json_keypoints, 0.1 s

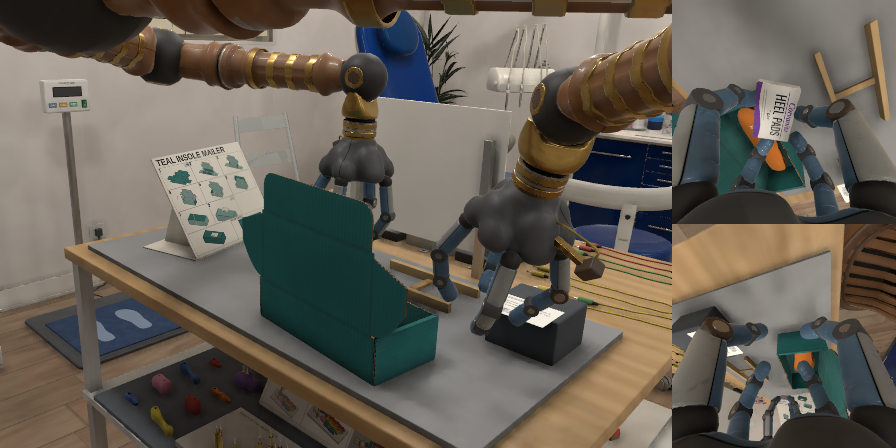R 583 -219 981, 5 34 -94, -60 76 24, 70, tips 0 -45 179, 45 0 179, 0 44 179, -44 0 179. L 647 140 963, -4 1 -100, 91 42 -3, 49, tips 0 31 178, 62 -1 179, -1 -37 178, -24 0 174. Base. Camera -35 -683 1308, 59 75 -29, 79 -61 3
{"right": {"points": [576.2, -259.2, 1094.1, 609.3, -253.0, 970.5, 555.8, -184.5, 992.1], "thumb": [0.0, -44.9, 179.2], "index": [44.8, 0.2, 179.1], "middle": [-0.1, 44.2, 179.3], "ring": [-44.4, 0.4, 179.0]}, "left": {"points": [651.7, 138.0, 1083.4, 678.2, 153.9, 962.4, 615.8, 125.1, 964.5], "thumb": [0.0, 31.3, 178.0], "index": [62.4, -0.7, 178.8], "middle": [-0.7, -37.1, 177.7], "ring": [-24.5, -0.3, 174.0]}, "base": [0.0, 0.0, 0.000]}

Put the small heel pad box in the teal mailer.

{"right": {"points": [576.0, -259.3, 1094.0, 609.3, -253.1, 970.5, 555.6, -184.5, 992.0], "thumb": [0.0, -45.0, 179.2], "index": [45.1, 0.2, 179.2], "middle": [-0.1, 44.3, 179.2], "ring": [-44.5, 0.4, 179.0]}, "left": {"points": [621.6, 107.4, 1081.6, 637.0, 122.8, 960.6, 592.0, 93.2, 963.1], "thumb": [0.0, 24.7, 174.9], "index": [51.2, -0.4, 176.8], "middle": [2.0, -29.1, 174.7], "ring": [-24.1, -0.3, 173.8]}}
